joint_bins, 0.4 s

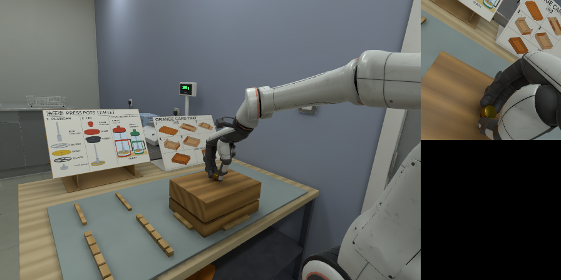R joints 18 -22 125 -5 47 -24, 495 -94 995, 1 1 -100, 98 -17 1, 16, tips 21 49 175, 33 86 177, 8 87 176, -14 61 79, -31 59 72. Torso joints 370. Base. Camera 4 405 1278, 71 -66 -23, -67 -74 6

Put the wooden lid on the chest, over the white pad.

128 128 132 130 123 129 2 128 128 128 128 128 128 128 128 128 128 128 128 128 128 128 128 128 128 128
